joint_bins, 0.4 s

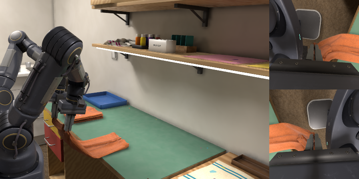R joints 14 22 48 123 -24 64 -39, 285 -88 187, -20 9 -98, -98 -1 20, 4. L joints 24 29 63 122 -32 68 -30, 284 83 187, -20 -8 -98, 98 -2 -20, 3. Torso joints 522. Base. Camera -74 -1041 615, 58 78 -24, 81 -59 4

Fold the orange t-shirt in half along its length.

128 158 121 94 117 149 121 3 119 153 111 95 120 147 116 1 128 128 128 128
